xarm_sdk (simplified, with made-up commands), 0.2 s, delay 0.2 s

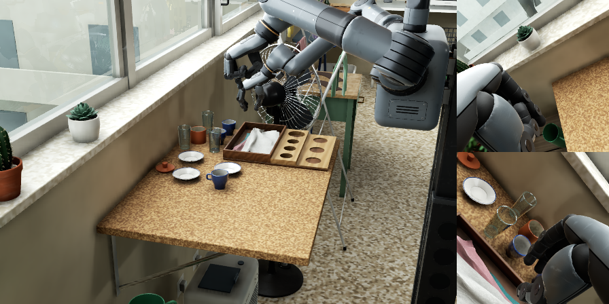R 581 -269 157, 3 -9 -100, 98 21 1, 23, tips 17 27 124, 25 67 125, 6 66 125, -14 67 121. L 458 313 410, 1 0 -100, -96 -27 -1, 0, tips 23 -44 81, 23 -47 124, 6 -44 75, -13 -40 67. Base. Camera 92 1618 794, 27 -88 -39, -96 -29 0
right.set_servo_cartesian([581.4, -269.4, 156.6, 179.5, 5.5, 102.0])
right.set_gripper_position(205)
right.move_thumb(16.9, 26.9, 123.7)
right.move_index(25.3, 66.9, 124.8)
right.move_middle(5.6, 66.3, 124.7)
right.move_ring(-14.3, 66.6, 120.7)
left.set_servo_cartesian([458.4, 313.0, 410.3, -179.7, -0.3, -74.2])
left.set_gripper_position(0)
left.move_thumb(23.1, -43.9, 80.7)
left.move_index(23.5, -47.1, 123.8)
left.move_middle(5.6, -44.1, 75.1)
left.move_ring(-13.1, -40.3, 67.2)
base.move(0.0, 0.0, 0.0)

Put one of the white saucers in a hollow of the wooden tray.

right.set_servo_cartesian([593.9, -160.9, 133.7, 177.6, 11.2, 105.4])
right.move_thumb(16.9, 26.8, 123.6)
right.move_index(25.5, 66.9, 124.9)
right.move_middle(5.6, 66.8, 124.3)
right.move_ring(-14.6, 66.6, 120.6)
left.set_servo_cartesian([458.5, 313.2, 409.9, -179.7, -0.3, -74.2])
left.move_thumb(23.1, -44.1, 80.8)
left.move_index(23.5, -46.7, 124.0)
left.move_middle(5.6, -44.0, 75.8)
left.move_ring(-12.8, -39.8, 68.0)
